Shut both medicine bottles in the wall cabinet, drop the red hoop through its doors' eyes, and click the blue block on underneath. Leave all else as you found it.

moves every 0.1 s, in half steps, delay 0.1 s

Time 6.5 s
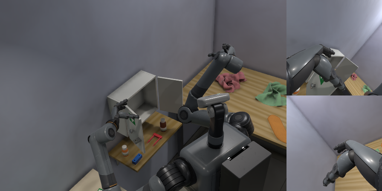C538 R580730631442532575579499561096t517487622i529606624m506607625r482607621e532783568 L459761560580529552551513415096t517513622i529394624m506393625r482393621e444817455

hold
R500494500 L500494500
R500480500e500480500 L500480500e500482500
R500464500e500464500 L500464500e500464500
R501452499e501454501 L501452499e499454501
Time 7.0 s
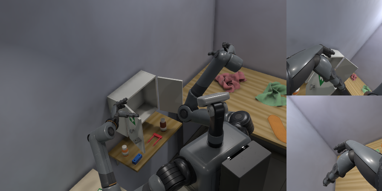C538 R579725632442532575579499561096t517487622i529606624m506607625r482607621e532779568 L458757560580528552551513415096t517513622i529394624m506393625r482393621e444813455

R501450499e501452504 L501450499e496454501
R501454499e500454503 L500454500e497456500
R500464500e500464497 L500464500e501462499
R500478500e499476493 L500478500e507474496
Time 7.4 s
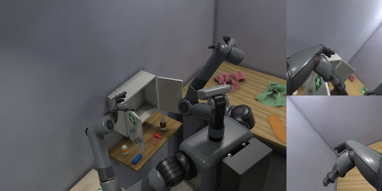C538 R580715631442532575579499561096t517487622i529606624m506607625r482607621e532769568 L459747560580529552551513415096t517513622i529394624m506393625r482393621e443803455

hold
R500500500
hold
hold
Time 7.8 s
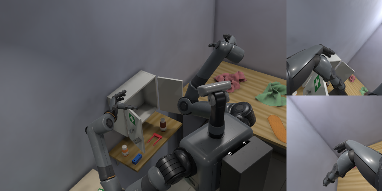C538 R579715631442532575579499561096t517487622i529606624m506607625r482607621e532768567 L459746560580529552551513415096t517513622i529394624m506393625r482393621e444802455

hold
B496500499
B483500497
B468500494
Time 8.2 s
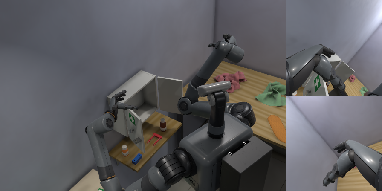C538 R580715630442532575579499561096t517487622i529606624m506607625r482607621e534768565 L459747559581529552550513415096t517513622i529394623m506393625r482393621e446802453

B457500492
B455500491
B461500492
B477500495
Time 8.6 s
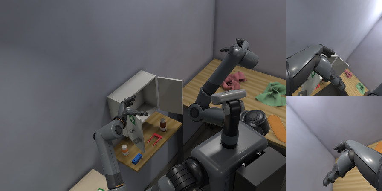C538 R597714612444531577581499559096t517487622i529606623m506607625r482607621e546768551 L474745544582529550548514414096t517513622i529394623m506393625r482393621e456802440

hold
hold
hold
hold
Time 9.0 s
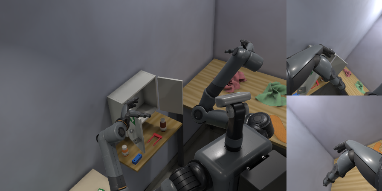C538 R596715614444532577581499559096t517487622i529606623m506607625r482607621e547768550 L473747546582529550548513413096t517513622i529394623m506393625r482393621e456802439

hold
hold
hold
hold
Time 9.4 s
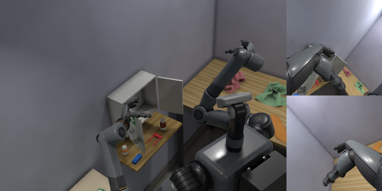C538 R597714611444532577581499559096t517487622i529606623m506607625r482607621e547768550 L474746544582529550548513413096t517513622i529394623m506393625r482393621e457802439

hold
hold
R504498499500496492500e517510517 L501500496496498496500
R503498500498492482500e533520532 L497502497490494490500
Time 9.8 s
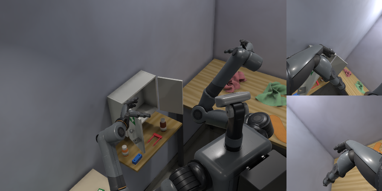C538 R597714612444533576580497560096t517487622i529606623m506607625r482607621e549769551 L474746544582528550549512414096t517513622i529394623m506393625r482393621e456802439

R501500507498490470500e548526542 L492508500483488483500
R499502510498486462500e548520539 L487510499476484476500
R496502507497486458500e538508529 L484512496471480469500
R494500503495488456500 L483512492470478468500
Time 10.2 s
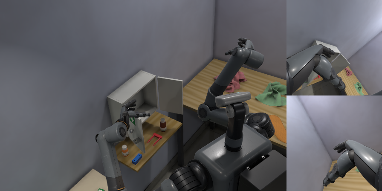C538 R597716614449549570571479567096t517487622i529606623m506607625r482607621e558773559 L471748544580523555558488420096t517513622i529394623m506393625r482393621e454798434

R489502500495490456500 L483514489469478466500
R486506500495492456500 L483512492467478465500
R477510503495492451500 L484512493466478463500
R472514503497494443500 L484512493467478462500
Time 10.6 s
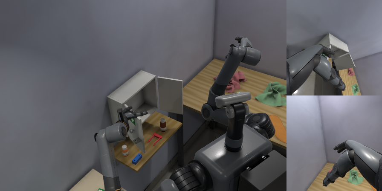C538 R594717614465567565555459572096t517487622i529606623m506607625r482607621e563776561 L467751542576517563563454437096t517513622i529394623m506393625r482393621e450791430

R466522503500496441500 L484512490469478463500
R460526503501496439500 L484512487469478463500
R455532503502496438500 L484512485469478463500e490478496
R453540505504496439500e545572483 L486512486469478463500
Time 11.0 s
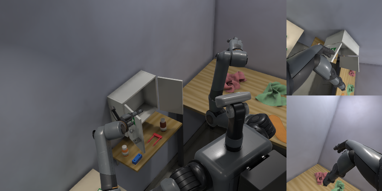C538 R587723614498576565529439573096t517487622i529606623m506607625r482607621e569788559 L464753540569513571554425462096t517513622i529394623m506393625r482393621e448786428

R449552506507494439500e575580484 L486510486469478463500
R445562507508490441500e585582477 L487510487469478463500
R445572505511484446500 L490508487471480466500
R446574500510480453500 L490508487474484472500
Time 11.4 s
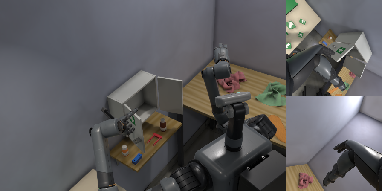C538 R576736616526566570494429570096t517487622i529606623m506607625r482607621e585806553 L460756538560514579535407489096t517513622i529394623m506393625r482393621e446781428

R455560498507484467500 L491506489481488479500
R469542497506488480500e524534464 L494504492489492486500
R484522499501492490500e505518477 L499502496493496493500
Re497506492 L500500500
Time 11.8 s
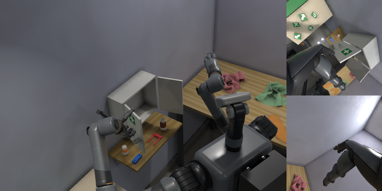C538 R569745616531558575474429566096t517487622i529606623m506607625r482607621e591814545 L459757536556515581524403501096t517513622i529394623m506393625r482393621e445779428

hold
R503500500
hold
hold
R493512499500496497500 L506514503501492493500
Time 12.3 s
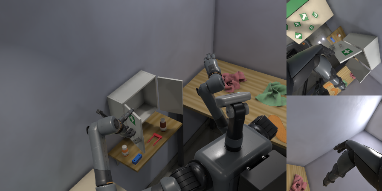C538 R569745616531559575474429566096t517487622i529606623m506607625r482607621e591814545 L459757536556516581525403502096t517513622i529394623m506393625r482393621e445778428

R484528496501490493500 L514534506500484486500
R472548495504482487500 L523558508500474475500
R462566493504474482500 L528578511500464466500
R455580492505470477500 L533592512501458459500
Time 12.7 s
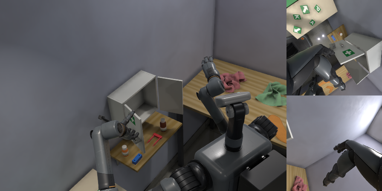C538 R564753615527555579463431562096t517487622i529606623m506607625r482607621e599820537 L462766538545508589510401504096t517513622i529394623m506393625r482393621e450787423

R450588490505468477500 L534598514503454458500e553568463
R449590489505466477500 L535600512503454458500
R449592489505464477500 L537600511504454456500
R452592489507464476500 L534600511507454456500
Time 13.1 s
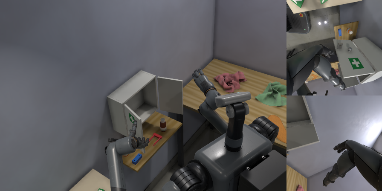C538 R553771613517548586438437547096t517487622i529606623m506607625r482607621e615825524 L468787541514497599477403500096t517513622i529394623m506393625r482393621e462801415

R452592489507466476500 L533600512510454456500
R452592492505466477500 L528600514512454459500e596570482
R452594495505464477500 L523602517515454459500
R452592498506464480500 L516600521520456460500
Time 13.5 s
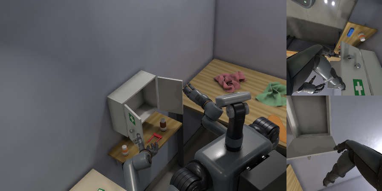C538 R541791612502542591418449525096t517487622i529606623m506607625r482607621e628824520 L473808544477490597450416479096t517513622i529394623m506393625r482393621e482815410

R452594500506464480500 L510602524521456462500
R453594502507466479500 L500604528524456462500
R453592502507466479500 L490602535525458460500
R452592503508464480500 L482600544524462456500
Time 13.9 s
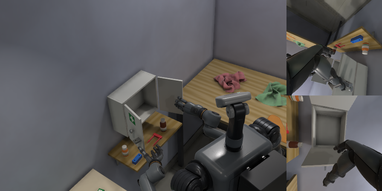C538 R531811611485539591408462501096t517487622i529606623m506607625r482607621e633820523 L473829550443486581440439448096t517513622i529394623m506393625r482393621e505824415

R452592506507464482500 L476594553522466455500
R453592507507464482500 L471584564521474453500
R455592512508462480500 L467572571518482450500
R455592517510460479500 L455558565511490452500
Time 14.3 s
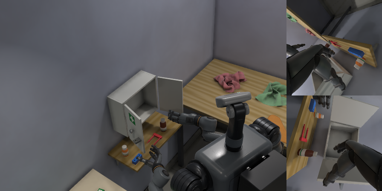C538 R520832612466537587406476474096t517487622i529606623m506607625r482607621e633816533 L468848561424498565439471427096t517513622i529394623m506393625r482393621e497826429

R455588523511460480500 L445546556504494453500
R459580527511462480500 L434534542498496456500
R466568529510464482500 L432522529494498458500
R478546523508474486500 L444512517493498468500
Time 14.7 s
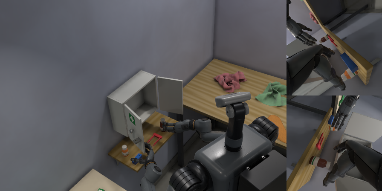C538 R510850617448536577416493447096t517487622i529606623m506607625r482607621e624810548 L456858573424522561436494423096t517513622i529394623m506393625r482393621e479821441

R486526511504484490500 L462504510494500477500
R494512503501492496500 L480500503496500487500
R497504503 L489500500497500494500
hold
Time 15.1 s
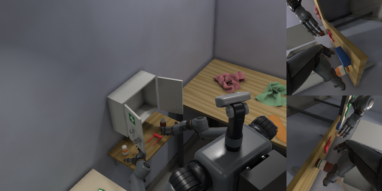C538 R507856619442537573422500438096t517487622i529606623m506607625r482607621e620808551 L449860575428536560436501423096t517513622i529394623m506393625r482393621e475818443

hold
R500500500
hold
R500500500t500502501i500498501m500497500r500497500 L500500500t500498501i500502501m500503500r500503500
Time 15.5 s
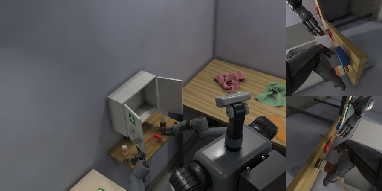C538 R507856619442537573422500438096t517487622i529606623m506607625r482607621e620808551 L449860575429537560436501423096t517513622i529394623m506393625r482393621e474818444

R494504509t500508502i499492501m500492500r501492500 L497502506t500492502i499508501m500508500r501508500
R486508520501498499500t500511501i499489501m500488500r501488500 L489506511t500489501i499511501m500512500r501512500
R479512530t500511501i499488500m500488500r501488500 L478512520499500499500t500489501i499512500m500512500r501512500
R473516533t500512500i499489500m500488500r501488500 L469518526t500488500i499511500m500512500r501512500
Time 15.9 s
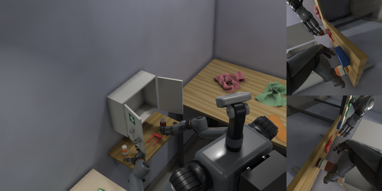C538 R505857622442537573422501437083t517496624i528596625m506597625r483597621e615808553 L447861576428536560436501423083t517503624i528404625m506403625r483403621e467812448

R475518531t500512500i499488500m500488500r501488500 L466518529t500488500i499512500m500512500r501512500
R479514527t500512500i499488500m500488500r501488500 L466516526t500488500i499512500m500512500r501512500
R485510521t500512500i499488500m500488500r501488500 L475512520t500489500i499512500m500512500r501512500
R489506514t500511500i499488500m500488500r501488500 L482508513t500489500i499512500m500512500r501512500
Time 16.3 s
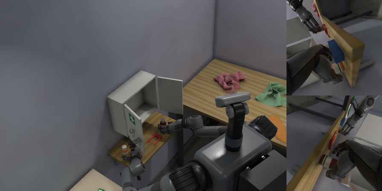C538 R500860629442537572422501437055t517510624i527581625m506582625r484582621e605808555 L440865582428537559436501423055t517490624i527419625m506418625r484418621e459802459

R493502507t500509500i499490500m500489500r501490500 Lt500491500i499511500m500512500r501511500
Rt500508500i500495500m500495500r500495500 L499500501t500491500i500505500m500505500r500505500
Rt500498500i500499500m500500499r500496500 Lt500498500i500503500m500504500r500504500
Rt501512497i499493498m500497498r500496500 Lt500495499i500504499m500501499r500505500
